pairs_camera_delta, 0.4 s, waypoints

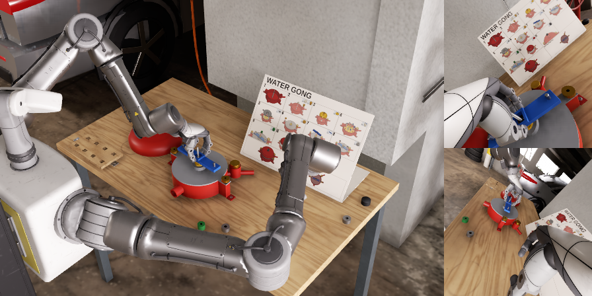R 201 125 1603, 3 78 62, -43 -55 71, 24, tips 15 23 122, 17 78 124, 7 47 80, -11 44 72. L -78 25 1848, 2 78 63, -70 46 -54, 27, tips 15 -29 134, 26 -72 135, 7 -72 135, -11 -46 60. Base. Camera 1273, -3 -78 -62

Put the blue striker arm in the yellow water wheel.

R: position x=+0 y=+0 z=+0 thumb thumb_x=-1 thumb_y=+0 thumb_z=+0 index index_x=+0 index_y=+0 index_z=+0 middle middle_x=+0 middle_y=+0 middle_z=+0 ring ring_x=+0 ring_y=+0 ring_z=+0 | L: position x=+1 y=+5 z=+4 grip=-15 thumb thumb_x=+1 thumb_y=-20 thumb_z=-6 index index_x=-1 index_y=+9 index_z=-2 middle middle_x=-1 middle_y=+11 middle_z=-4 ring ring_x=+0 ring_y=+1 ring_z=+1 | base forward=+0 left=+0 turn_left=+0.0
